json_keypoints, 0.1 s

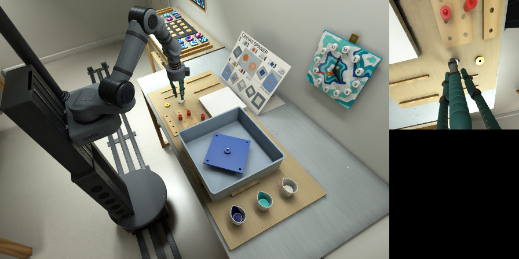R 502 128 887, 0 0 -100, -86 -50 0, 37. Base. Camera 228 -807 1737, 21 60 -77, 90 -43 -9
{"arm": {"points": [502.2, 127.2, 1006.6, 526.8, 141.9, 886.7, 477.5, 113.2, 886.6]}, "base": [0.0, 0.0, 0.000]}

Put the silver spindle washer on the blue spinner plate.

{"arm": {"points": [501.4, 126.8, 988.6, 525.9, 141.5, 868.6, 476.5, 112.9, 868.6]}, "base": [0.0, -0.1, 0.000]}
